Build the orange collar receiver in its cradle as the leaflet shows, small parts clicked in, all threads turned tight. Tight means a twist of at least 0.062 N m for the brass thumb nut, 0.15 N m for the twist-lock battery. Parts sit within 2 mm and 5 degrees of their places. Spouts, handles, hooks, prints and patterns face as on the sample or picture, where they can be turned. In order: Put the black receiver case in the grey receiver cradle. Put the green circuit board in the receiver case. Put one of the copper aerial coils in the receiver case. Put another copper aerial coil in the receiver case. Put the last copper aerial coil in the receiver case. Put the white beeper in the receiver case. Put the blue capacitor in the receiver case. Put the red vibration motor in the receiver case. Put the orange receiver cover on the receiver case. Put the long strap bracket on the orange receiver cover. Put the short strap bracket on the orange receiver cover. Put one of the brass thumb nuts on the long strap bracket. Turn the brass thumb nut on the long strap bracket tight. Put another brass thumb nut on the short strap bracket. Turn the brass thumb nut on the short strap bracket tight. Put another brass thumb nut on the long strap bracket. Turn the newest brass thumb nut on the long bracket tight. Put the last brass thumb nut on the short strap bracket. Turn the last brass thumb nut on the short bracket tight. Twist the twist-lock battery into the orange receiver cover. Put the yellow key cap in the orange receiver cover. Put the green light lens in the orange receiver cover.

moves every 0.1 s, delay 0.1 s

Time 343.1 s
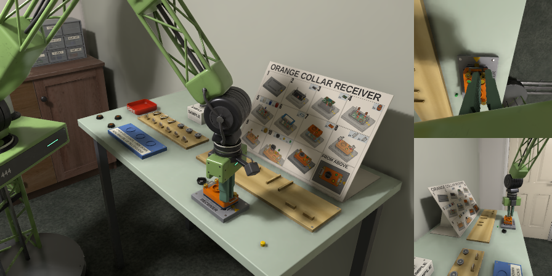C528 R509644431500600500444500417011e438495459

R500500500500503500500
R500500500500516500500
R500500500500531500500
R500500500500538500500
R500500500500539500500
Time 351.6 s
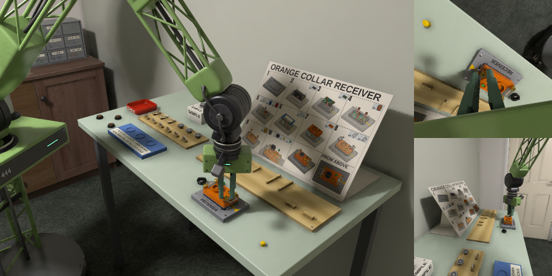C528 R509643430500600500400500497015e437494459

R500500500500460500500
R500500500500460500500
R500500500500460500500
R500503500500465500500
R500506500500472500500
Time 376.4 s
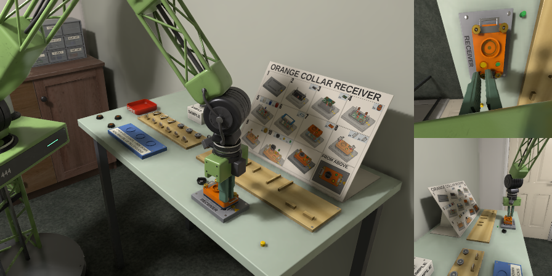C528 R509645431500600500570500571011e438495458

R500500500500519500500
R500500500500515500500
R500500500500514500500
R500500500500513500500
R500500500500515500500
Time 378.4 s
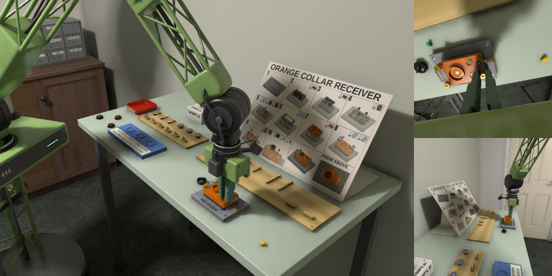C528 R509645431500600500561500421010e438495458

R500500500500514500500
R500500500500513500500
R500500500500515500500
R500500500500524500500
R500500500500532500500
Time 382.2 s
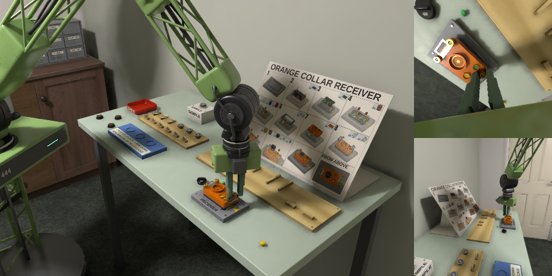C528 R515644435500600500599500516015e441496461

hold
hold
hold
R500500500500508500500
R500500500500523500500
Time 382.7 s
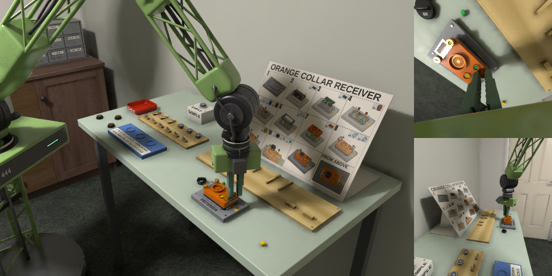C528 R515644435500600500599500514010e441496461

R500500500500533500500
R500500500500536500500
R500500500500532500500
R500500500500522500500
R500500500500515500500
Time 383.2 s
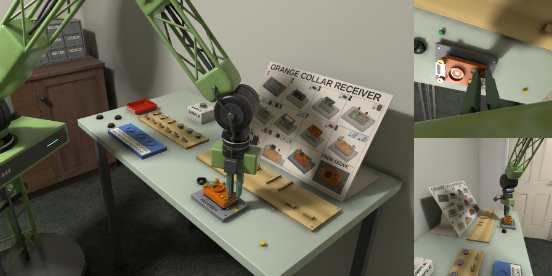C528 R515644435500600500592500461010e441496461

R500500500500513500500
R500500500500513500500
R500500500500499500500
hold
hold
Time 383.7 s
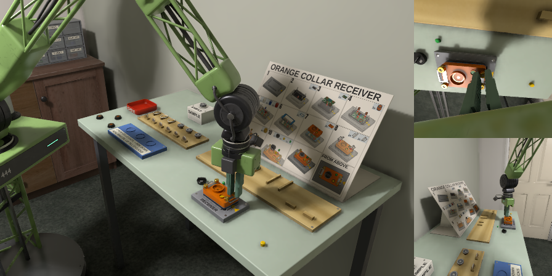C528 R515644435500600500587500451010e441496461

hold
hold
R500500500500500500510
R500500500500500500505
hold
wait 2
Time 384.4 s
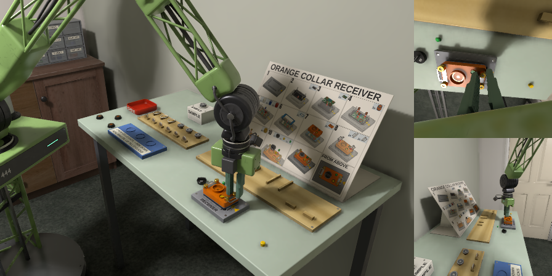C528 R515644435500600500587500451015e441496461

hold
R500496500
R499492501500498500500
R495487506500491500500
R491485513500483500500
R487489520500474500500
R484495523500468500500
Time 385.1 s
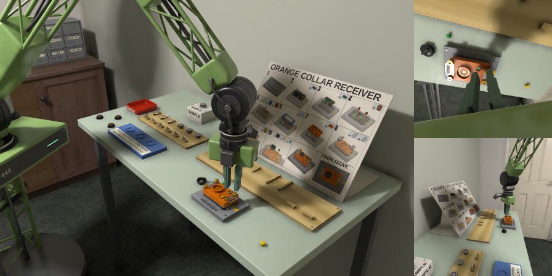C528 R513640438500600500593500463015e437492464

R482501524500467500500
R484504523500470500500
R488509517500478500500
R493512510500486500500
R497511504
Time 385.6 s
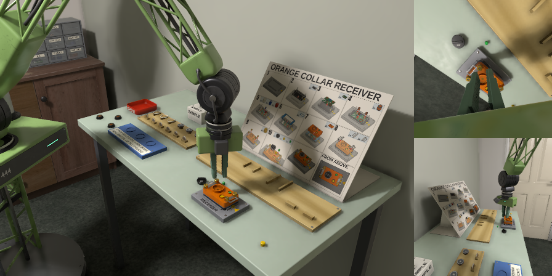C528 R505640449501600499599500516015e434487470

R499508501501498501500
R499504500
R500502500
hold
hold
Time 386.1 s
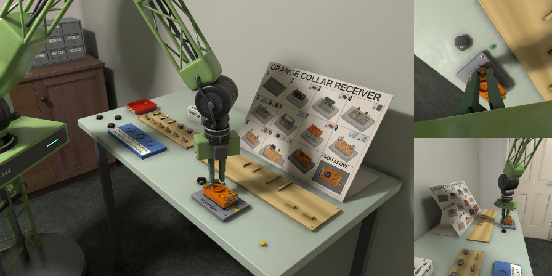C528 R504644450500600500598500522015e436489470

R500501500
R500501500
hold
R500500500500500500485
hold
hold
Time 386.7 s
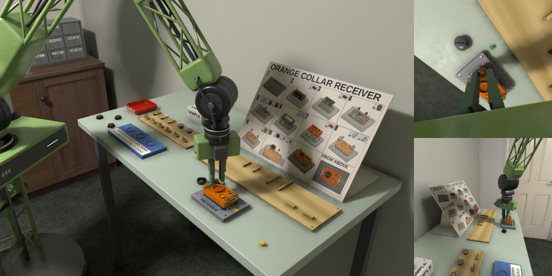C528 R504644450500600500598500522015e436489470

hold
hold
hold
R500500500500503500500
R500500500500515500500
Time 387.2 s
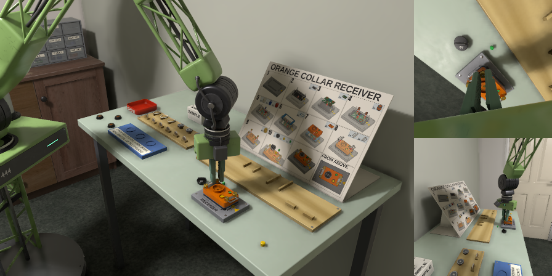C528 R504644450500600500598500522010e436489470

R500500500500529500500
R500500500500536500500
R500500500500535500500
R500500500500527500500
R500500500500518500500
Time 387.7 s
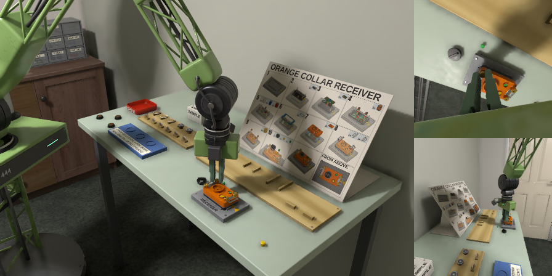C528 R504644450500600500597500475011e436489470

R500500500499514500500
R500500500499513500500
R500500500500513500500
R500500500501514500500
R500500500500522500500
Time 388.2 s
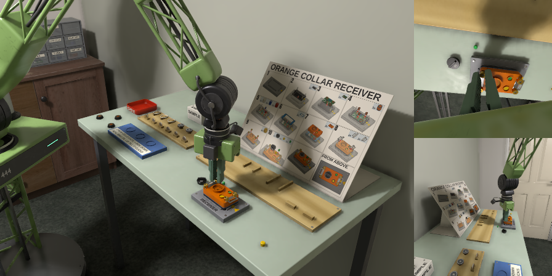C528 R504644450500600500586500449010e436489470

R500500500500531500500
R501500500500536500500
R501500500500536500500
R501500500500528500500
R501500499500518499500
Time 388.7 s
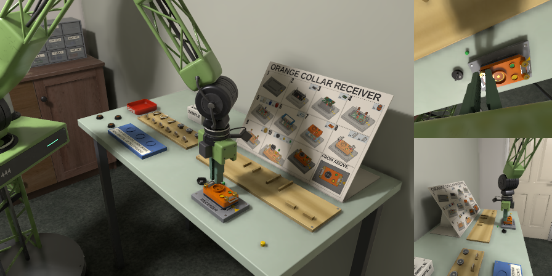C528 R504644450499600500548501412011e436489470

R501500499500513499500
R501500499499513500500
R501501499499513500500
R501501499500514500500
R501501499500522500500
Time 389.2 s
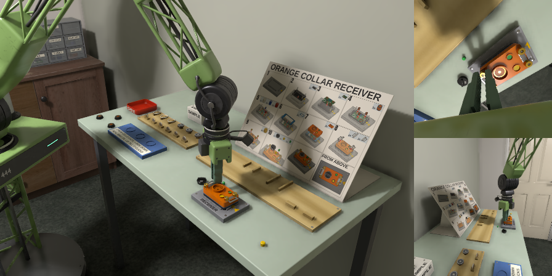C528 R504644451500600500522500402010e436489470

R501500499500529500500
R501500499500521500500
hold
hold
hold
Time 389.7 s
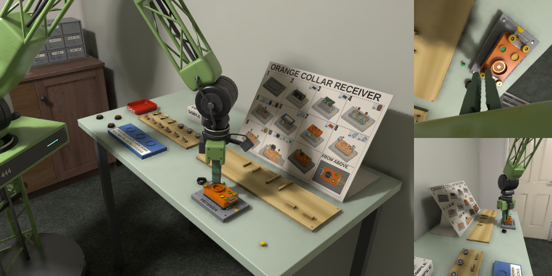C528 R504644451499600501489501401010e436489470

R500500500500500500500
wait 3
R500500500500500500510
R500500500500500500506
hold
hold
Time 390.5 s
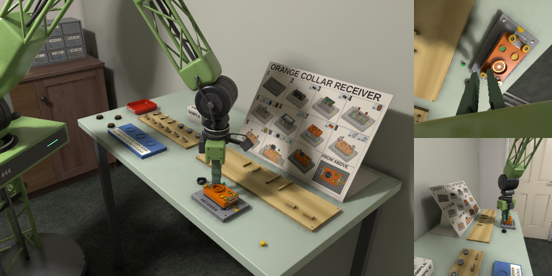C528 R504644451500600501489501401016e436489470

hold
hold
R500497499
R501493498499498500500
R499490497499488499500
R497491497500476499500
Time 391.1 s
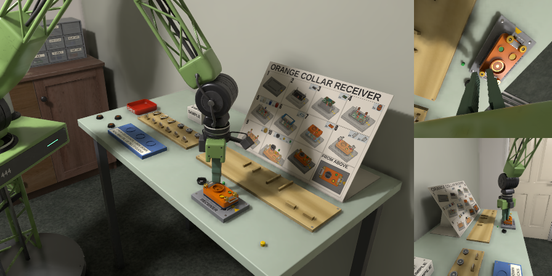C528 R504642450500600500492500400016e435489470

R495493496500468500500
R495497496500464501500
R495499496500462500500
R495500496500462500500
R495500496500462500500
